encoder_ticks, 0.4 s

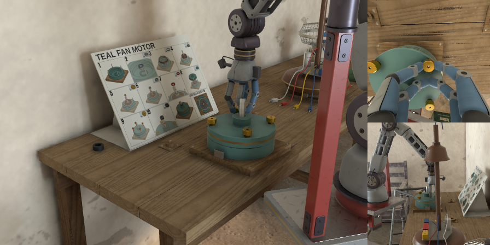R joints -20 16 123 0 41 77, 721 151 106, 0 0 -100, 55 -84 0, 17, tips 18 -16 146, 18 17 146, -18 5 142, -18 -5 142. Torso joints 298. Base. Camera -348 608 530, 90 -23 -38, -26 -97 0
1817,2232,3445,2050,2512,2923,17,18,-16,146,18,17,146,-18,5,142,-18,-5,142,298,0,0,2048

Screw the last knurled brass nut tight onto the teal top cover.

1791,2236,3435,2045,2514,3591,2,18,6,135,18,-14,130,-18,-13,131,-18,14,131,298,0,0,2048
